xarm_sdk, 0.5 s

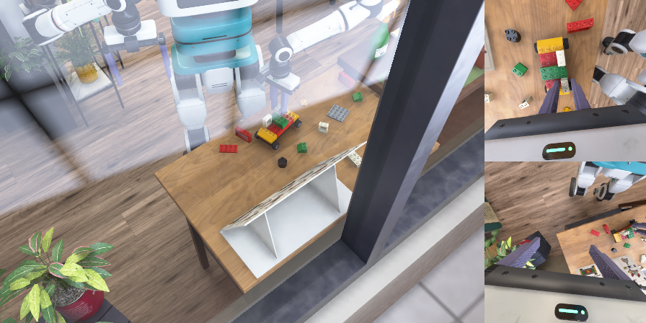R 377 -228 372, 0 0 -100, 0 100 0, 128. L 315 184 81, 0 0 -100, -77 -63 0, 30. Base. Camera 1348 -73 1215, -59 6 -81, 17 98 -5
right.set_servo_cartesian([376.8, -227.6, 372.1, 180.0, 0.0, 180.0])
right.set_gripper_position(850)
left.set_servo_cartesian([315.4, 184.0, 81.1, -179.9, -0.2, -50.7])
left.set_gripper_position(199)
base.move(0.0, 0.0, 0.0)

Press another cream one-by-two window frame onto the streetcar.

right.set_servo_cartesian([376.9, -227.5, 371.9, 180.0, 0.0, 180.0])
left.set_servo_cartesian([328.4, 211.4, 125.0, -180.0, 0.0, -63.4])
base.move(0.0, -0.1, 0.0)
